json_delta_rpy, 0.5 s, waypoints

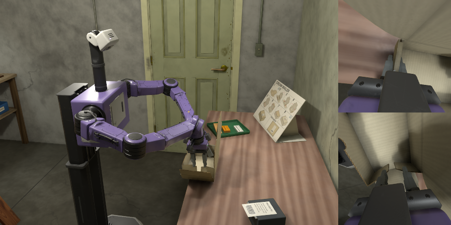R 559 -97 901, 10 1 -99, 99 -7 10, 43. L 595 113 844, 48 -2 -88, -3 -100 0, 14. Base. Camera 718 -1457 1736, -20 90 -38, 98 21 -3

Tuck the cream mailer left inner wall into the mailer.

{"right": {"position": {"x": 3.3, "y": -5.4, "z": -21.6}, "rotation": {"roll": -0.8, "pitch": 1.9, "yaw": -0.2}, "grip": 0.52}, "left": {"position": {"x": 5.4, "y": 1.1, "z": -20.5}, "rotation": {"roll": 0.2, "pitch": -1.1, "yaw": -0.2}, "grip": 0.11}, "base": {"forward": -0.1, "left": 0.0, "turn_left": 0.0}}
